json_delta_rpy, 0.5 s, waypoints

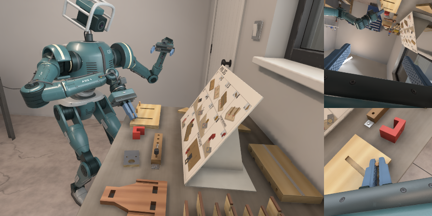R 546 -150 879, 73 -5 -68, -7 -100 1, 7. L 311 309 1088, 44 -87 -22, 89 46 -6, 110. Base. Camera 1131 -699 1240, -57 73 -37, 77 63 5

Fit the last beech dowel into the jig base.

{"right": {"position": {"x": -0.7, "y": -0.6, "z": 3.7}, "rotation": {"roll": 0.0, "pitch": 0.2, "yaw": -0.5}, "grip": 0.20}, "left": {"position": {"x": 0.3, "y": -0.1, "z": 0.5}}, "base": {"forward": -0.1, "left": 0.0, "turn_left": 0.0}}
